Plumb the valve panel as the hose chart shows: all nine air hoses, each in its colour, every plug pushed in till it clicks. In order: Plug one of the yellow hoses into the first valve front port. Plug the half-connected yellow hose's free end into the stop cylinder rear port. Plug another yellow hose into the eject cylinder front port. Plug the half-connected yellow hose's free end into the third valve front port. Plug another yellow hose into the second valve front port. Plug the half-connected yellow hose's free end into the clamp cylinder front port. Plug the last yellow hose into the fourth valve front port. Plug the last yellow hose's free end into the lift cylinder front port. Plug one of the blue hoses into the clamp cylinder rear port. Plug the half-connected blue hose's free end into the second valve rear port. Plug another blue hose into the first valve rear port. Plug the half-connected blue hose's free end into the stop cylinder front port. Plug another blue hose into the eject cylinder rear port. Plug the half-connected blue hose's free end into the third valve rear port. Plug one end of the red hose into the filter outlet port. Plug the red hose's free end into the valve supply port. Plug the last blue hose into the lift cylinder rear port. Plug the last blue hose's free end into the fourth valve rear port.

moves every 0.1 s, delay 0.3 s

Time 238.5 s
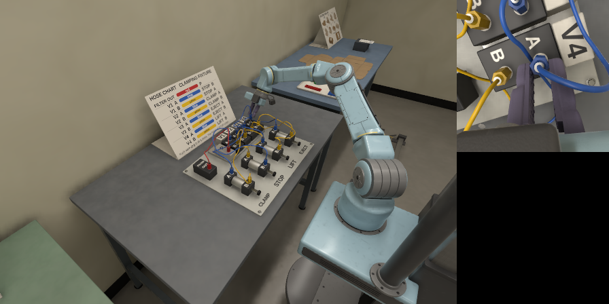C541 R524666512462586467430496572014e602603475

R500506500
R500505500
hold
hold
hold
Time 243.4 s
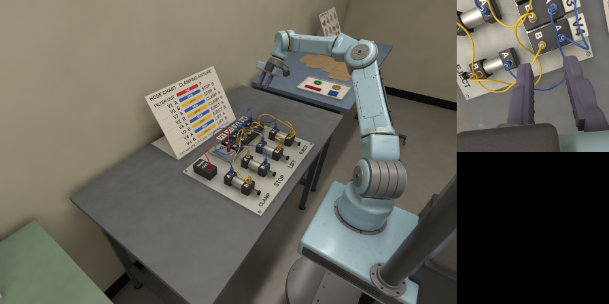C541 R535627507461586466430497572026e610581464

done
